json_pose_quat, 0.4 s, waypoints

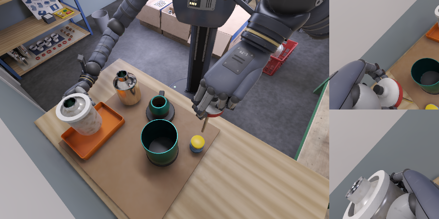R 706 -333 182, 69 72 -8, 73 -69 3, 96, tips 15 -14 122, 20 105 124, 4 105 126, -13 103 121, -28 99 105. L 674 149 398, 0 0 -100, -86 51 0, 54, tips 16 -12 125, 24 -81 126, 6 -81 126, -10 -43 56, -22 -41 51. Base. Camera 901 138 701, -49 -23 -84, -35 94 -6
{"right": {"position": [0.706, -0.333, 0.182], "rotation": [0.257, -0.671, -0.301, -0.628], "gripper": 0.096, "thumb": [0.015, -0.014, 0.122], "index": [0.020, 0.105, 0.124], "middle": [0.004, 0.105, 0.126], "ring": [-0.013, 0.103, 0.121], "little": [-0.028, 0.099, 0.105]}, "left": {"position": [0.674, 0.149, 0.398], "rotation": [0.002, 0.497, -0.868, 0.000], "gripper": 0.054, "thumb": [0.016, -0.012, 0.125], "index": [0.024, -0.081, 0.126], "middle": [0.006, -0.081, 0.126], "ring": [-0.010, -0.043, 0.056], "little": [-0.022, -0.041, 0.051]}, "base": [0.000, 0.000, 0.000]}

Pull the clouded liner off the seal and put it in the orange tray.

{"right": {"position": [0.706, -0.333, 0.157], "rotation": [0.259, -0.669, -0.302, -0.627], "gripper": 0.089, "thumb": [0.014, 0.030, 0.124], "index": [0.020, 0.070, 0.128], "middle": [0.004, 0.088, 0.126], "ring": [-0.012, 0.090, 0.123], "little": [-0.029, 0.100, 0.105]}, "left": {"position": [0.674, 0.149, 0.399], "rotation": [0.002, 0.496, -0.868, 0.000], "gripper": 0.039, "thumb": [0.019, -0.061, 0.107], "index": [0.021, -0.054, 0.120], "middle": [0.006, -0.056, 0.117], "little": [-0.021, -0.042, 0.052]}}
